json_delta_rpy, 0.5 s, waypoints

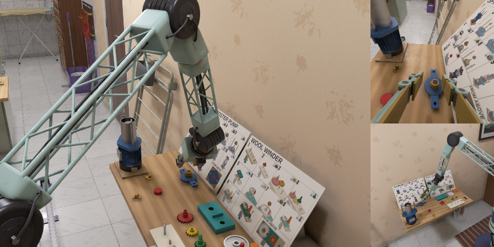R 923 -111 110, 59 42 -69, 58 -82 -1, 55. Base. Camera -425 -557 913, 87 29 -40, 32 -95 0

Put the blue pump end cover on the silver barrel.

{"arm": {"position": {"x": 8.8, "y": -9.0, "z": -20.6}, "rotation": {"roll": -0.5, "pitch": -0.3, "yaw": -0.7}}, "base": {"forward": 0.1, "left": 0.0, "turn_left": 0.0}}
